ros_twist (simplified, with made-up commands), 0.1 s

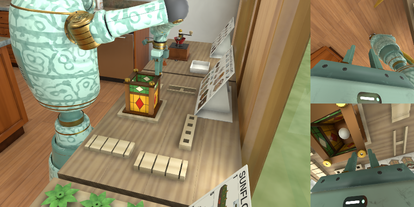R 420 -169 1002, 0 0 -100, 82 57 0, 33. L 302 406 1042, 2 0 -100, -16 -99 -1, 42. Base. Camera -228 -1060 1468, 50 70 -51, 82 -57 3

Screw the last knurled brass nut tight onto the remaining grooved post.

right_twist: {linear: {x: 0.003, y: -0.001, z: 0.000}, angular: {x: 0.00, y: 0.00, z: 1.56}}
right_gripper: {position: 0.033}
left_twist: {linear: {x: 0.000, y: 0.000, z: 0.000}, angular: {x: 0.00, y: 0.00, z: 0.00}}
left_gripper: {position: 0.042}
cmd_vel: {linear: {x: 0.000, y: 0.000}, angular: {z: 0.00}}
